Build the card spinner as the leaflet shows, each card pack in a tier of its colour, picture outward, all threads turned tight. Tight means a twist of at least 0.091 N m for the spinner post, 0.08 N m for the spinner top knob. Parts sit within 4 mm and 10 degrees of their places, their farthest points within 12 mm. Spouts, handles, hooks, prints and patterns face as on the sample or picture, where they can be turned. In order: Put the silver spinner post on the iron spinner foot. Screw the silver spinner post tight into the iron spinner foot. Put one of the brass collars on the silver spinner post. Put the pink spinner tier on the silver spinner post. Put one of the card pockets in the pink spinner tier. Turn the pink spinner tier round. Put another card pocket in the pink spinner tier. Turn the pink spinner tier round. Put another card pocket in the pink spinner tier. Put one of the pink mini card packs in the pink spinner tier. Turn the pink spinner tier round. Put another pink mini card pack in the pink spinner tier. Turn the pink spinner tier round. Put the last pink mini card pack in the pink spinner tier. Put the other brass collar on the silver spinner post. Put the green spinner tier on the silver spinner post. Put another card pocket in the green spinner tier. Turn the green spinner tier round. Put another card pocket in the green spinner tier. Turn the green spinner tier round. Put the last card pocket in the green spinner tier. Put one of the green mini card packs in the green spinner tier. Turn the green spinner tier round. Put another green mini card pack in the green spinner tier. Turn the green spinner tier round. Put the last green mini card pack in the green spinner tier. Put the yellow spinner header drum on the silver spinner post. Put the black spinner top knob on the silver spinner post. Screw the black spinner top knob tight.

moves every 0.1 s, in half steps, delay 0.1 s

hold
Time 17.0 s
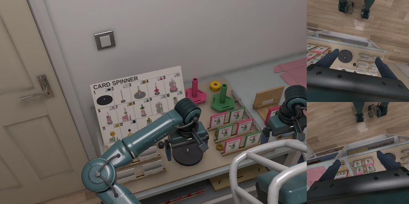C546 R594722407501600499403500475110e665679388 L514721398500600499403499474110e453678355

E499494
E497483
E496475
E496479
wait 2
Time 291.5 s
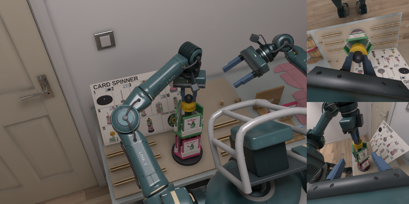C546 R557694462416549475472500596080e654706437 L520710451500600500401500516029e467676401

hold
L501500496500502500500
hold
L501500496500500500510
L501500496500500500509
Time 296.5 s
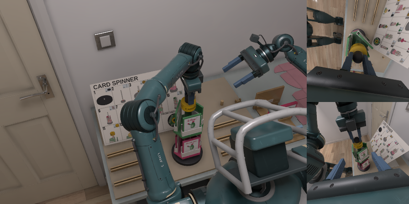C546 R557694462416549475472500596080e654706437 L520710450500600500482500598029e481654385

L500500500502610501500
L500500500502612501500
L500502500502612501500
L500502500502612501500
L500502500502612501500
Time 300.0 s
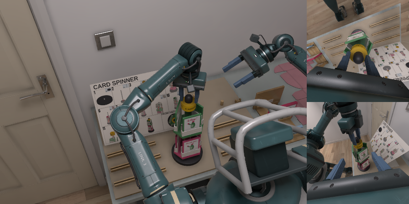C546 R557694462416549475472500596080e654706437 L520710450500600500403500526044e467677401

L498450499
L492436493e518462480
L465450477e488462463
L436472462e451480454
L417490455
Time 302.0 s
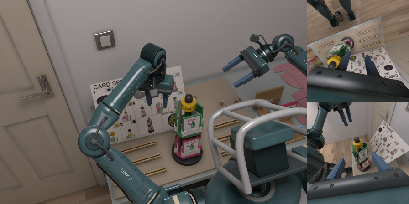C546 R557694462416549475472500596080e654706437 L491697434500600500403500526044e447671379

done
